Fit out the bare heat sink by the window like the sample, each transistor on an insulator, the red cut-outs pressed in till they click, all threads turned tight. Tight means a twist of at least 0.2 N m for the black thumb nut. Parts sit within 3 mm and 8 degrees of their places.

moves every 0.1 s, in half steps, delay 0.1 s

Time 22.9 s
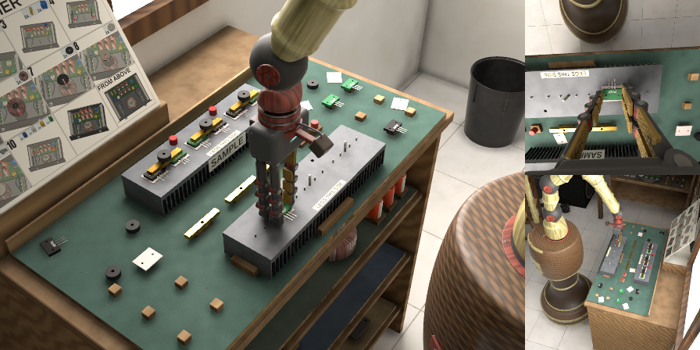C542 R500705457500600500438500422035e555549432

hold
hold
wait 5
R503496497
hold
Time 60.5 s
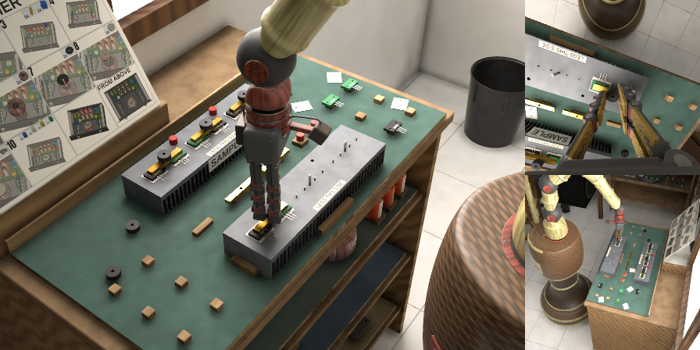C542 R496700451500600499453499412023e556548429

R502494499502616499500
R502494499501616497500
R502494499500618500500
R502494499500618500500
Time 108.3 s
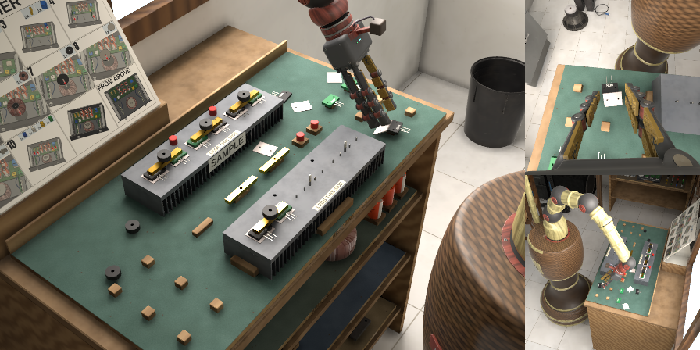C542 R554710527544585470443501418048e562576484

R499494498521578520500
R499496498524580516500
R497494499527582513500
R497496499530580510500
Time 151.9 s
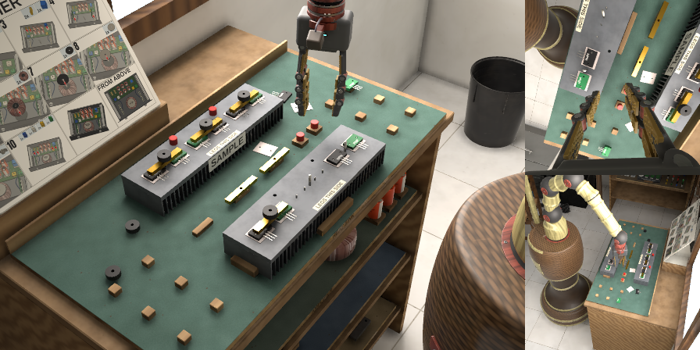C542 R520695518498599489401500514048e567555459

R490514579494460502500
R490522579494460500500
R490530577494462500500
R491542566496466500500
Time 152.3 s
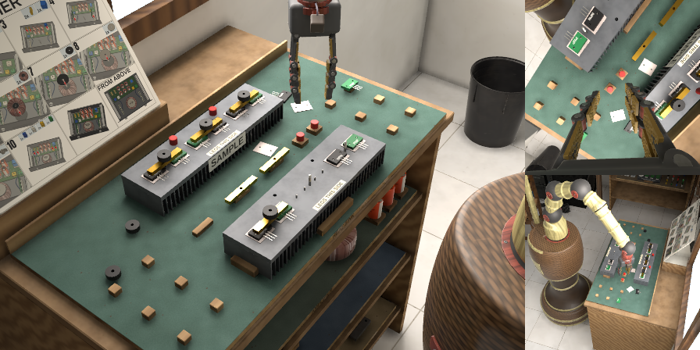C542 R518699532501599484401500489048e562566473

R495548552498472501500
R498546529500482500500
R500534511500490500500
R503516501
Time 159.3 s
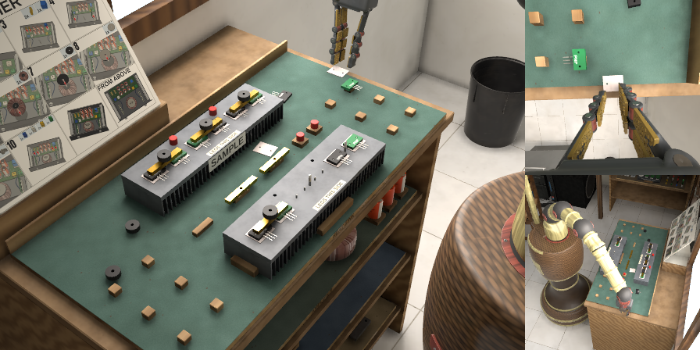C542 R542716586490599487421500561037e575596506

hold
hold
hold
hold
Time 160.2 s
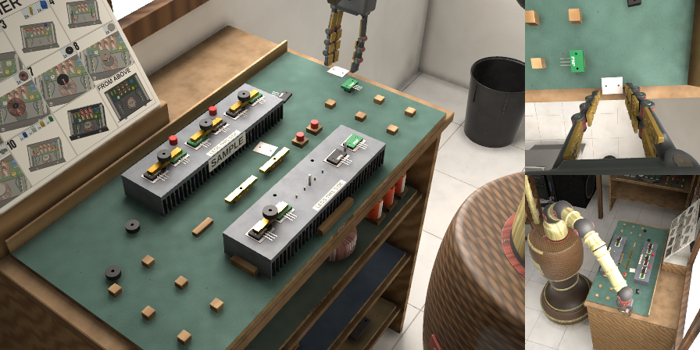C542 R541718586490599488421500561049e574597506

R503498501
hold
hold
hold
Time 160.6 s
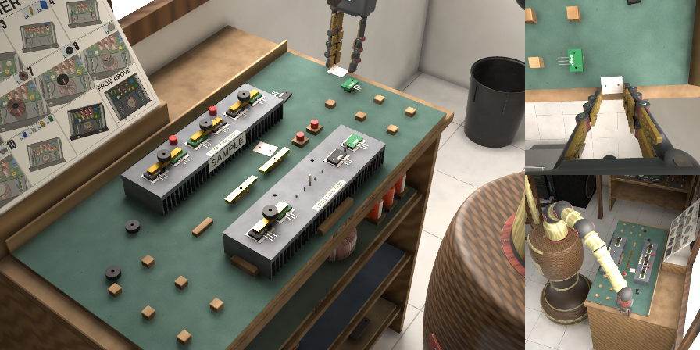C542 R541718586490599488421500561038e574597506

hold
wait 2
R504482499
R502464495500498500500
R498444477500490500500
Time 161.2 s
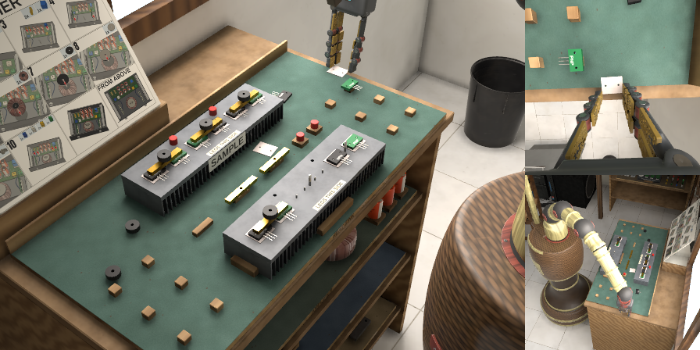C542 R541716586490599488421500561038e574595506

R488436453500480500500
R480436426500470500500
R472446408500464500500
R468458397500460500500
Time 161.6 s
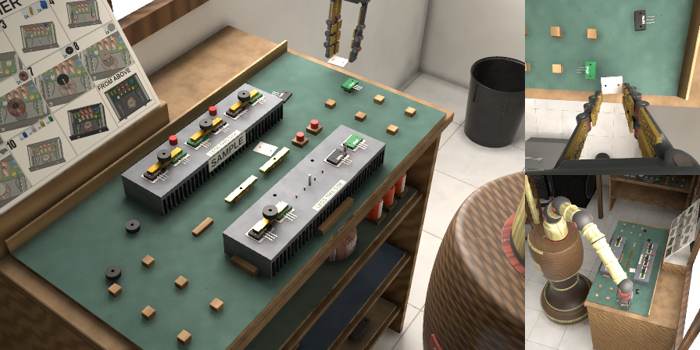C542 R538705576492599487412499548038e572581496

R468466397498460501500
R468472397497460499500
R470476396497460499500
R468476397498458501500
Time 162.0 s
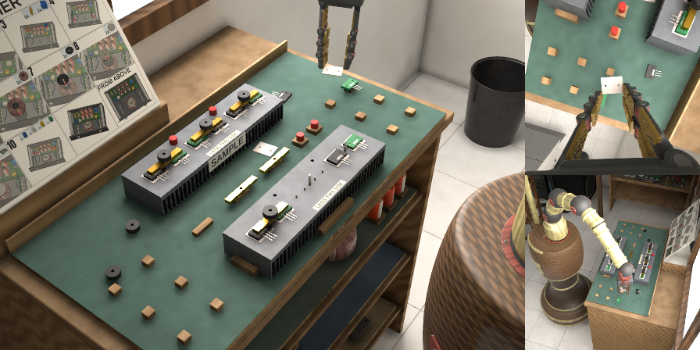C542 R530698552497599486402500518038e569570483

R469480394498460501500
R469482394498460501500
R470484396498460501500
R468484397498460501500
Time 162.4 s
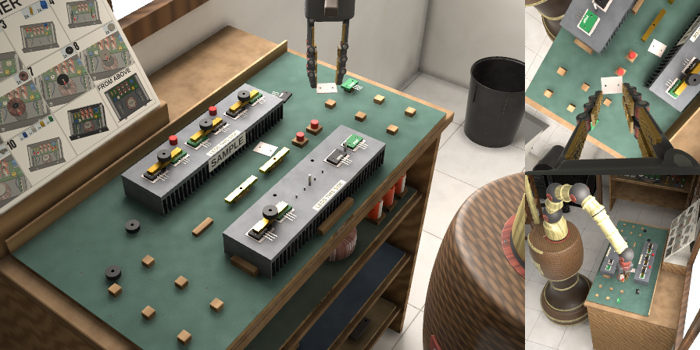C542 R524696534500599485400499494038e566561471

R468486397497460499500
R468488397497460499500
R470490396498460501500
R470492396498460501500
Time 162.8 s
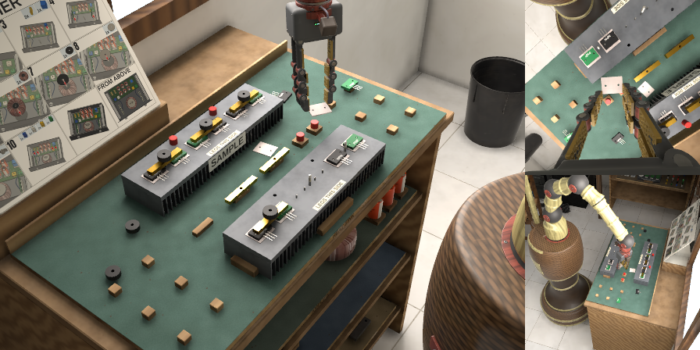C542 R517693513505599486406500466038e563556459

R470494396498460501500
R469494398498460501500
R470498398498460501500
R470502396498460501500
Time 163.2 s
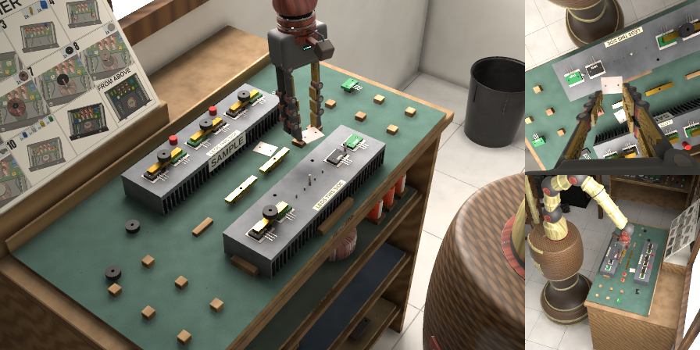C542 R510693490509599488422500438038e561552447

R471508400498462501500
R479524420498470501500
R490542446498480501500
R500546472
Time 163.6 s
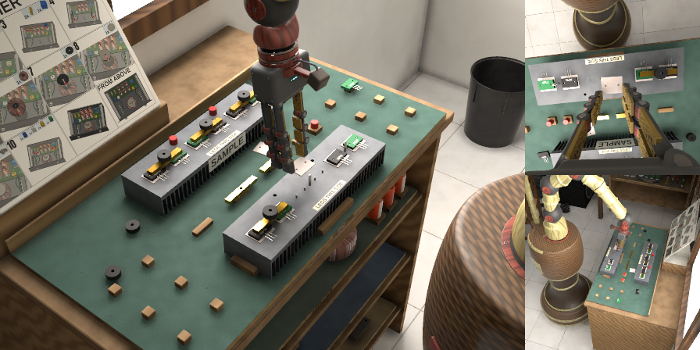C542 R505697474512599490436500423038e557553441

R505536490499498503500
R505516496
hold
R502496499
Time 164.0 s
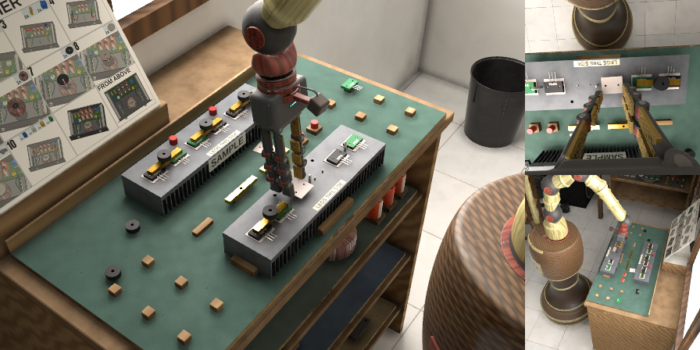C542 R506703472511599490438499422038e555555442

hold
hold
hold
hold
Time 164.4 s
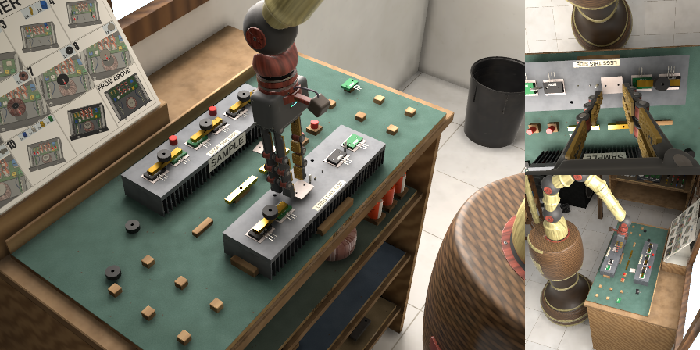C542 R505703472511599490438499422038e555555442

R504498499502502499500
R504500499502504499500
R501502497502504499500
R502504499
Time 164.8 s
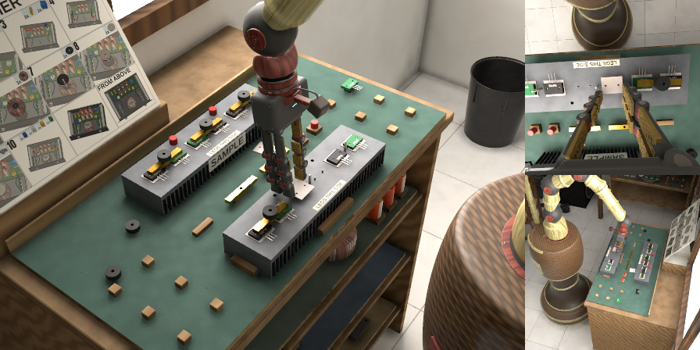C542 R506704472512599491436500423038e554555442

R502502499501500502500
R504502499504500505500
R504500499506500509500
R503498497507500508500
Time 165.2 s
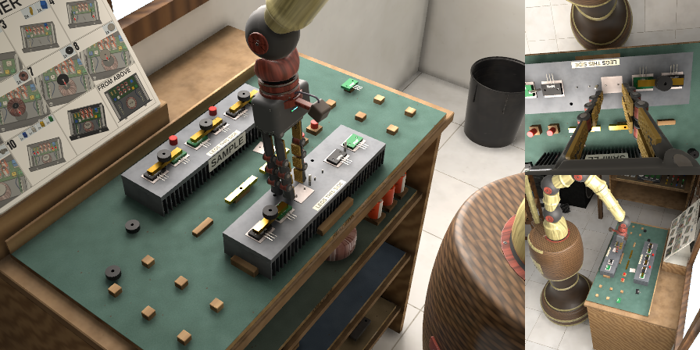C542 R506705472509599493436500423036e555555441

R503496497505500507500
R503498497
hold
hold
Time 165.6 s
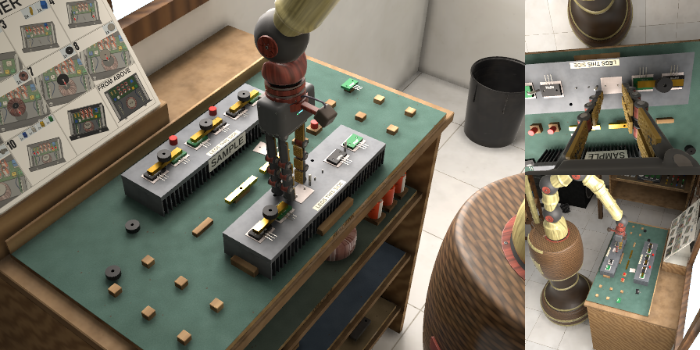C542 R506705471506600495436500423036e557554440

R502496499500500500510
hold
hold
hold
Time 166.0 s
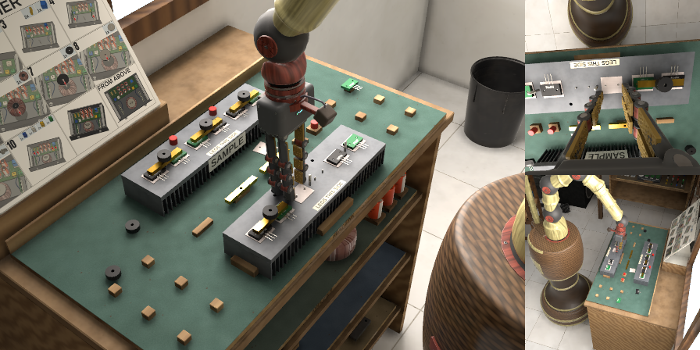C542 R506705471506600495436500423039e557554440

hold
hold
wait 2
R502482499
R504468505
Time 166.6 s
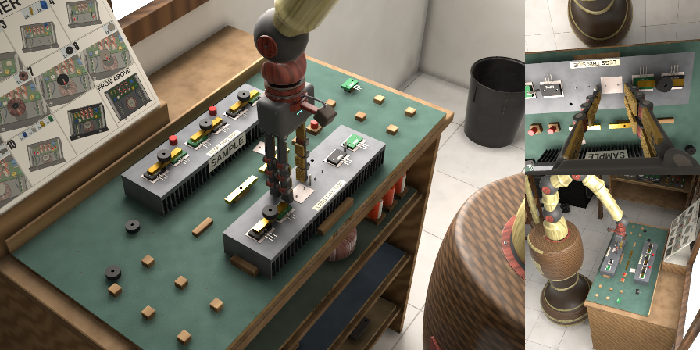C542 R506705471506600495436500423046e557554440

R513460527501500502500
R526466554
R537476582501500502500
R543488597503500501500
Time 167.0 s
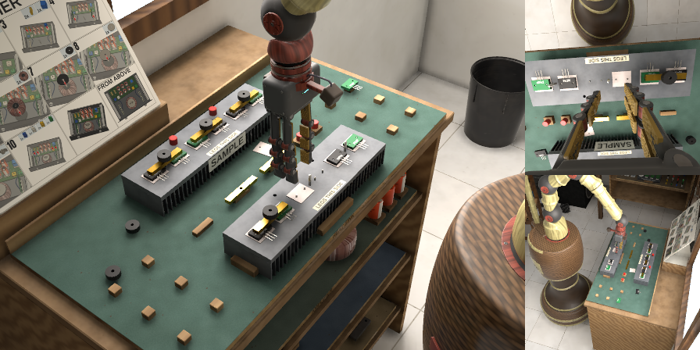C542 R511698484505600495436499423046e562551442

R547496602503500501500
R547500602503498501500
R547502602503498503500
R548504601
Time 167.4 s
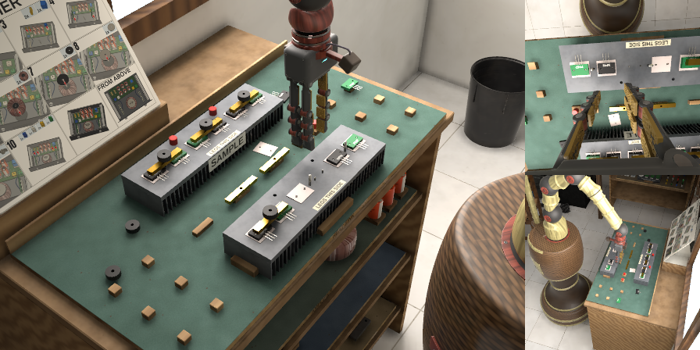C542 R520699505503600496437498422046e565553452

R547504604504500500500
R547506604504500500500
R547510602505500502500
R547512602
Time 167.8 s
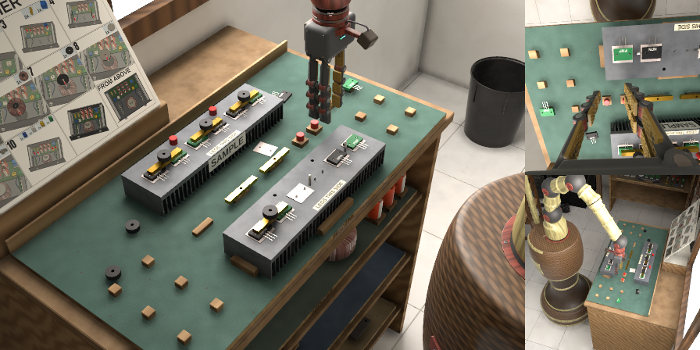C542 R528700524502600497437499422046e568557463

R547514602
R547514602503498501500
R546518600505498502500
R545522598
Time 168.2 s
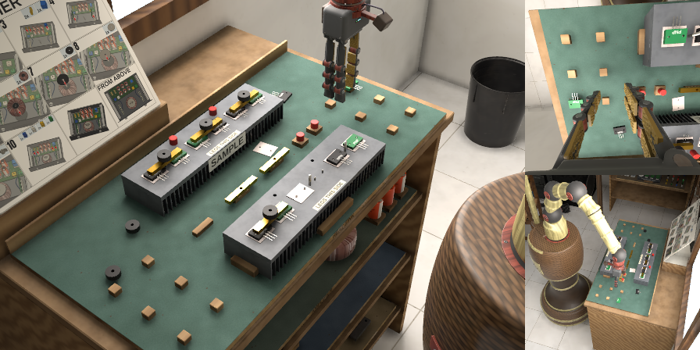C542 R537704545501600498438499422046e571564475

R542526589505500502500
R534528575
R524528549
R513522527
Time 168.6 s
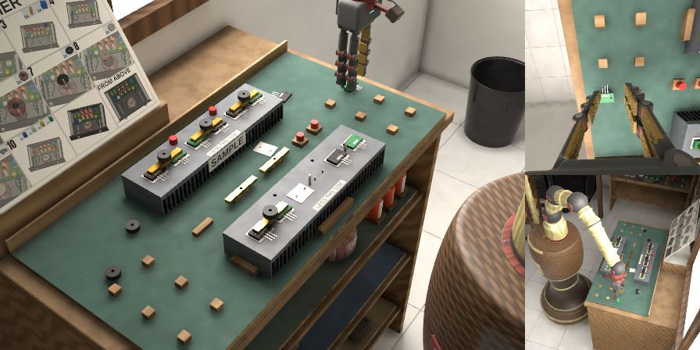C542 R544710560499600499438499422046e573572486

R506512509
R503502501
hold
hold
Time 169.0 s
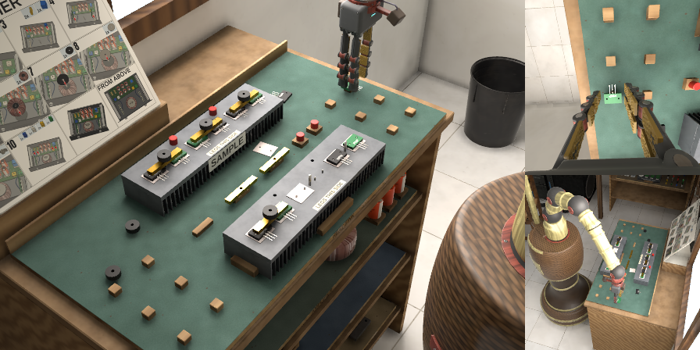C542 R545712562500600500438500422046e573574487

hold
R502502499
R502508499501498502500
R502510499
R504506499
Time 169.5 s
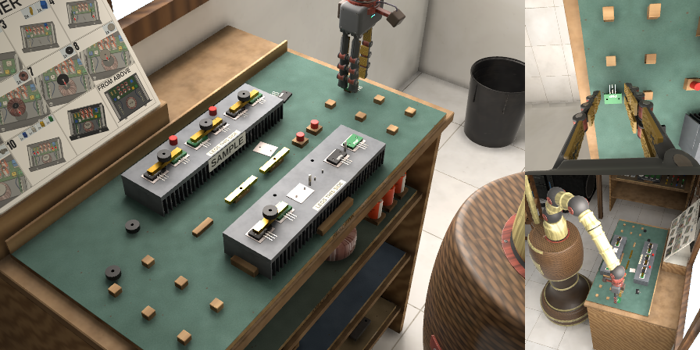C542 R545713562499600500438500421046e573575487

R502504499
R501504497
R501502497
hold
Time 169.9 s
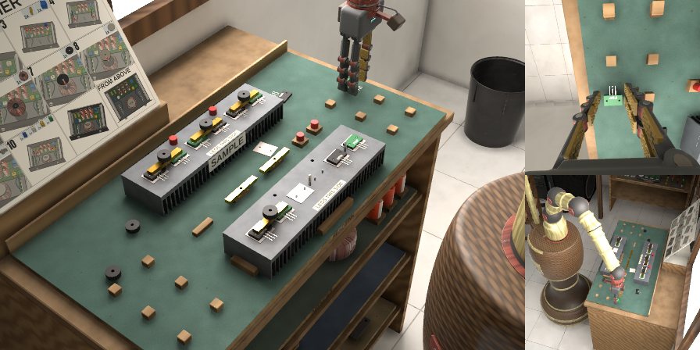C542 R544715562499600500438500421046e573575488

R504498499500500500460
R504498499500500500460
R502498499500500500460
hold
R501496497500500500460
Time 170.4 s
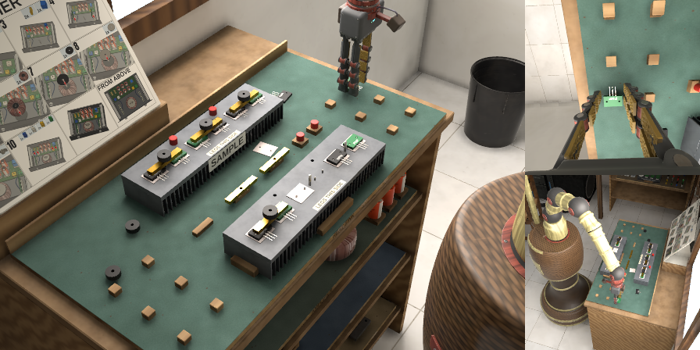C542 R545715562499600500438500421036e573576488

hold
hold
hold
hold
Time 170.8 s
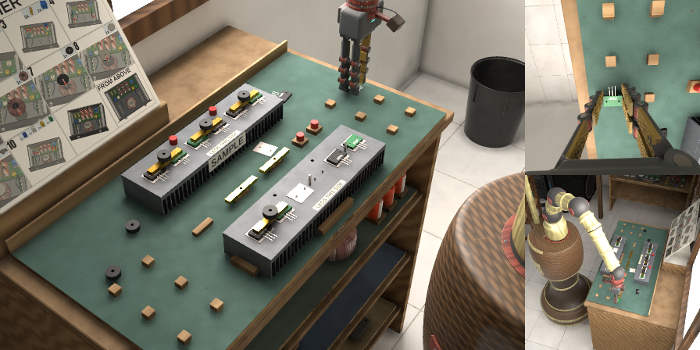C542 R545715562499600500438500421035e573575488

hold
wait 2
R502482499
R500466496
R496444480
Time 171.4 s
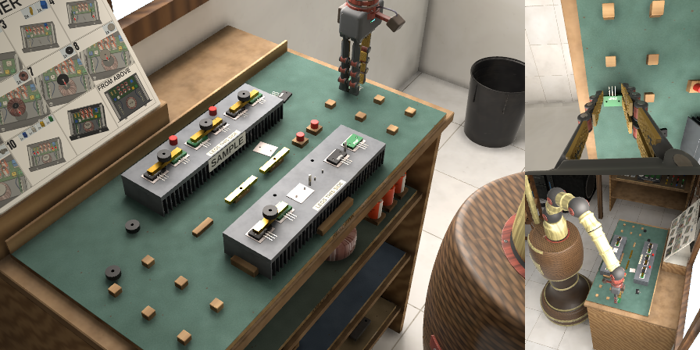C542 R544713562499600500438500421035e573574487

R491434461
R481432436
R474442418
R470454407
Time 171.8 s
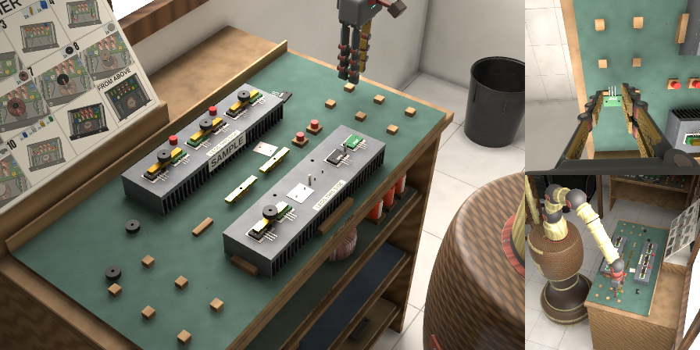C542 R542701553499600501438500421035e574563475

R468464403
R469472398
R469476398
R468480397
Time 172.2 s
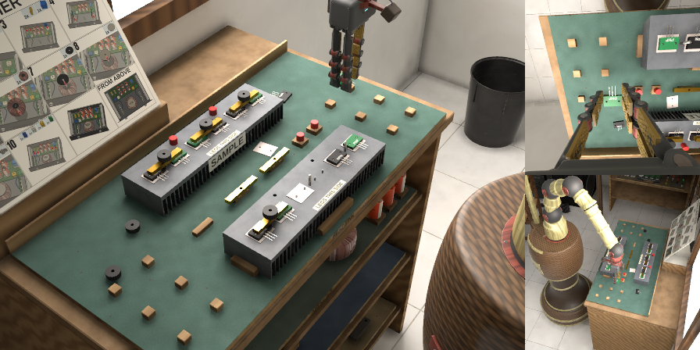C542 R535695533499600501438501421035e573554462

R468484397
R468488397
R468490397
R467492395
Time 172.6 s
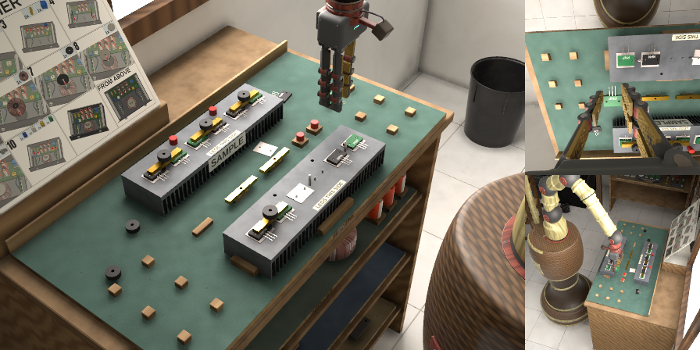C542 R528692512499600501438501421035e573549449

R466496397
R466498397
R468502397
R468506397
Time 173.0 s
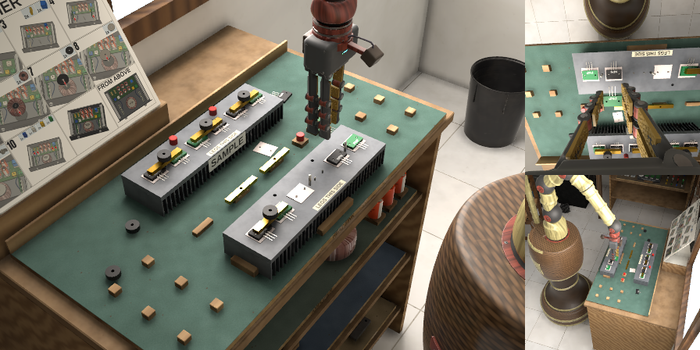C542 R521692491500600501438501421035e572546439

R469512398
R470518408
R476520423
R486522448
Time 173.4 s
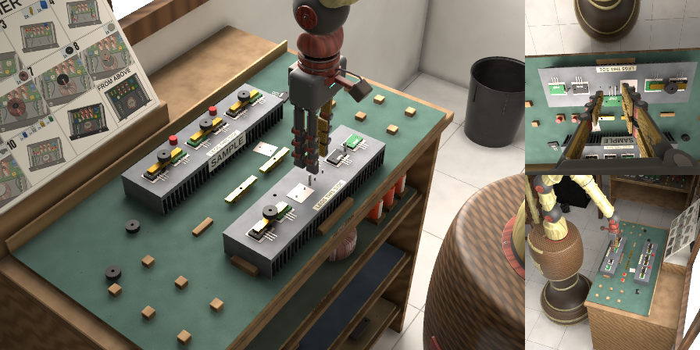C542 R514695472500600501438501421035e570546432

R493522471
R497514488
R499502496
hold
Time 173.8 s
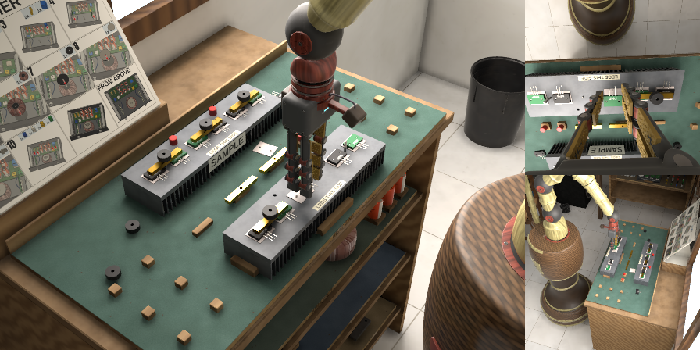C542 R512699466499600500438500421035e568547432

hold
hold
R502498499
R502502499
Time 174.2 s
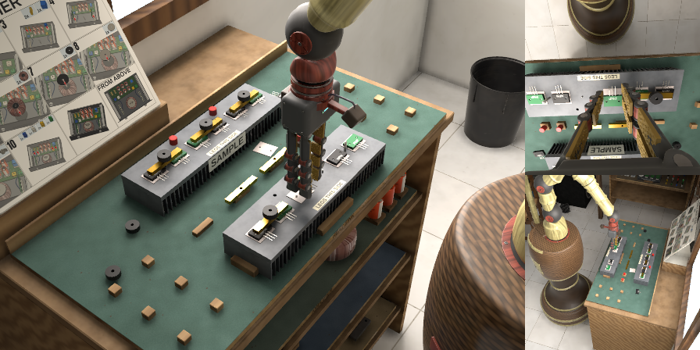C542 R512699466499600500438500421035e568547432

R502504499
R502508499
R502508499
R504510499
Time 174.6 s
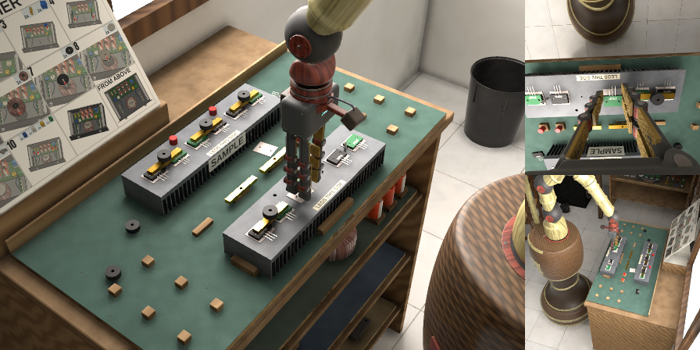C542 R512701466499600500438500421035e567548433

R504508499
R504510499
R502508499
R502506499
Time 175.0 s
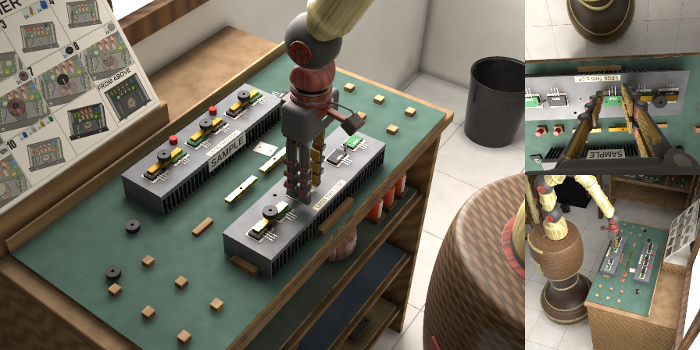C542 R512703466499600500438500421035e565549434

R501504497
R503506497
R502506499
hold
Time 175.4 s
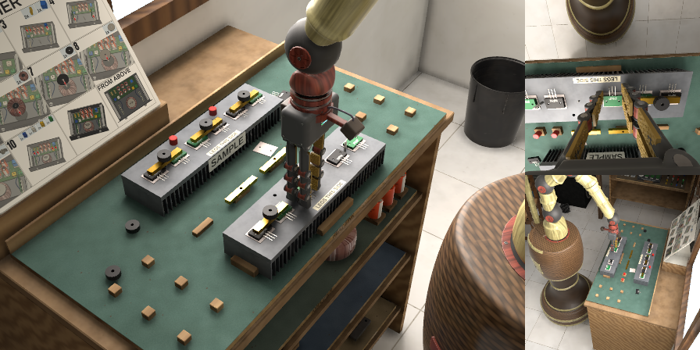C542 R512705466499600500438500421035e564550435

R502498499
hold
hold
R502498499500500500510
R502498499500500500506
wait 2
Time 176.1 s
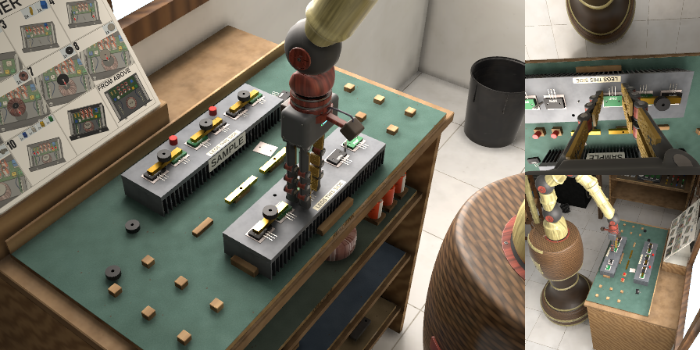C542 R512705466499600500438500421038e564550435

hold
hold
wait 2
R504482499
R502464499
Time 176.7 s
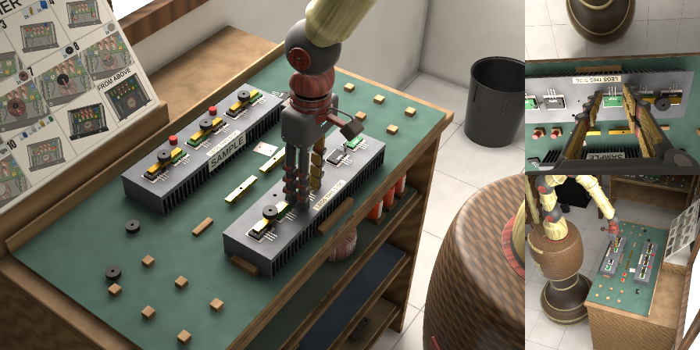C542 R512704466499600500438500421041e564550434

R501440502500504500500
R497430510499514498507
R483444534496542495500
R468472560493570494500
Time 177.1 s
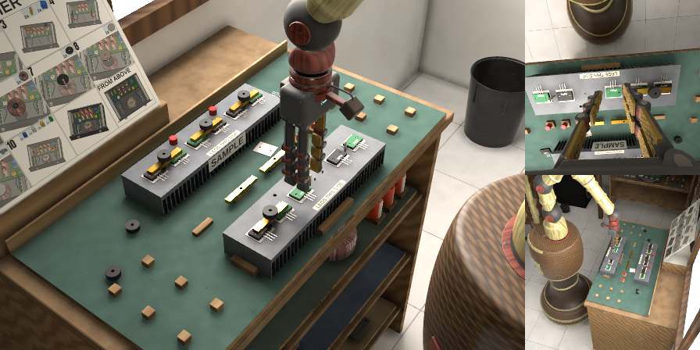C542 R511693469500600500429500430041e569545432

R458496574491586495500
R458504579491588495500
R459508576490588497500
R462510573491588499500
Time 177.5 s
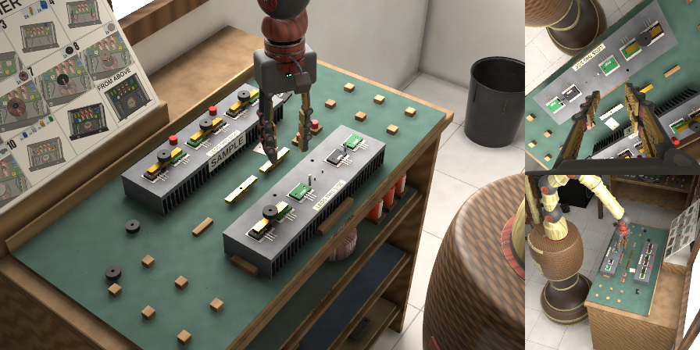C542 R501694487501600491400500491048e560551444

R462514573492588501500
R462520573493588503500
R464528566493580503500
R466532556495568504500
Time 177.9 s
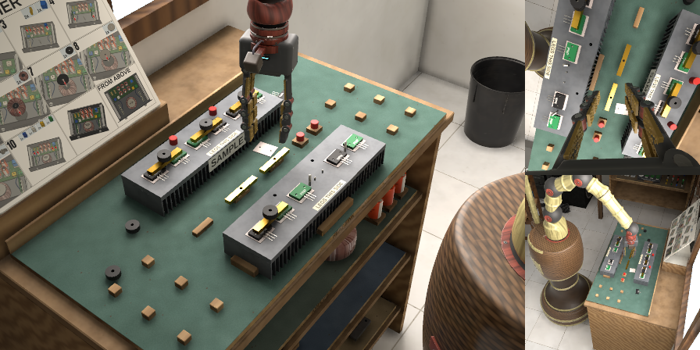C542 R494698500495599486409501542048e555558456

R478530537497546503500
R490526517500526504500
R497512503501510504500
hold
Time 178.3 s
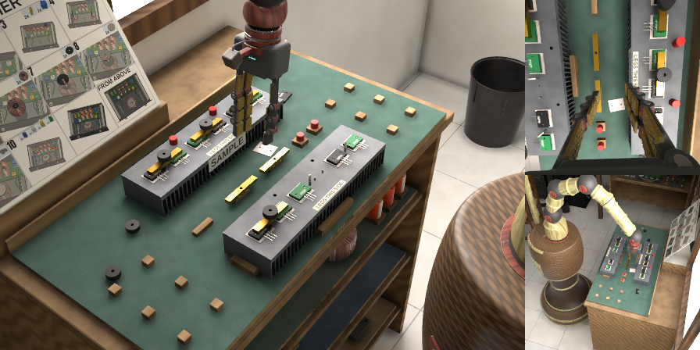C542 R490704505490598486421501562048e552563461

R501496497
hold
hold
R502496499500500500460
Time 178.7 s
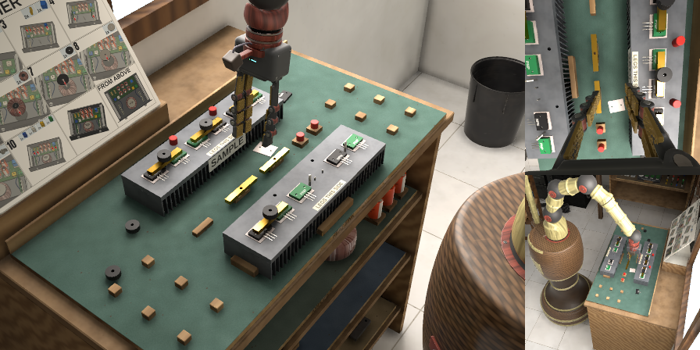C542 R490704505489598486421500562048e552563461

hold
hold
hold
hold
hold
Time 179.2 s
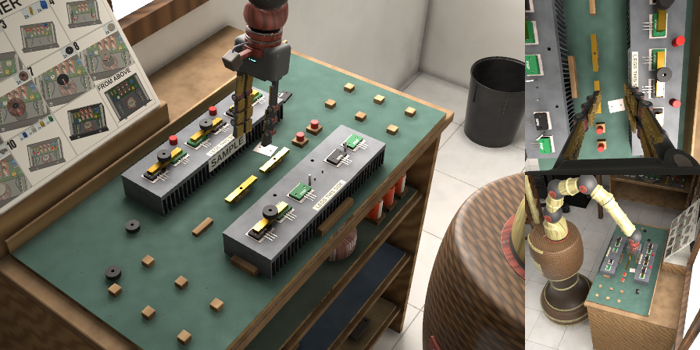C542 R490704505489598486421500562038e552563461

hold
hold
hold
hold
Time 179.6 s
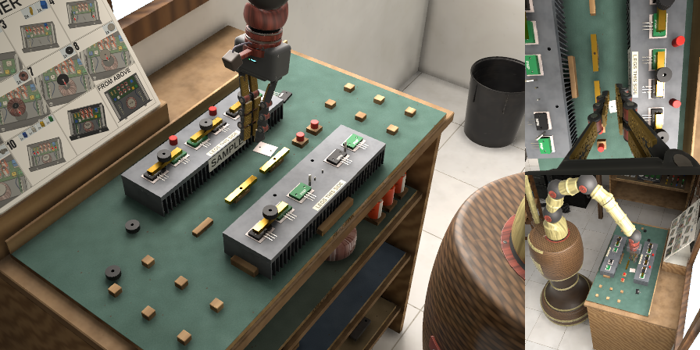C542 R490704505489598486421500562005e552563461

R504500499
R504504499
R502518499
R502538499
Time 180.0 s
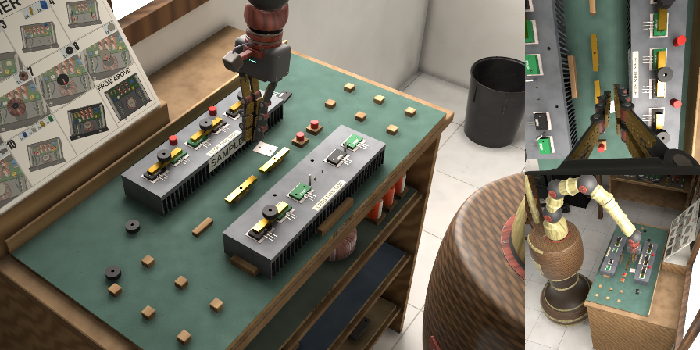C542 R490705505489598486421500562005e552564461

R502554499
R504558499
R502546499
R504528499
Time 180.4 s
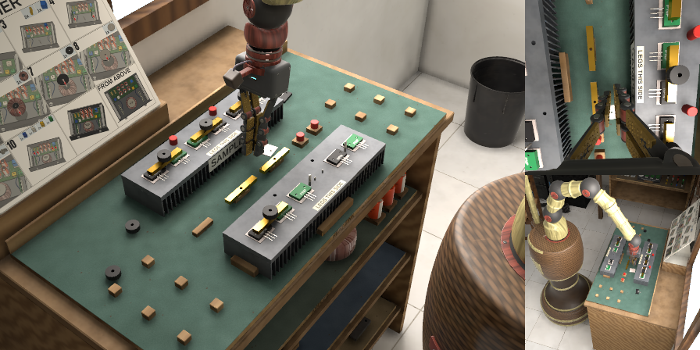C542 R490717505490598486421501562005e548570465

R505510502
R511502506
R517502515
R523502525
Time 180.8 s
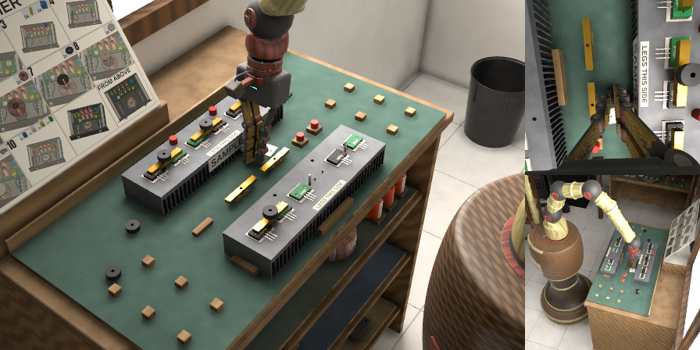C542 R491718506489598486421500562005e548571466

R530502533
R537502539
R540502540
R538502541
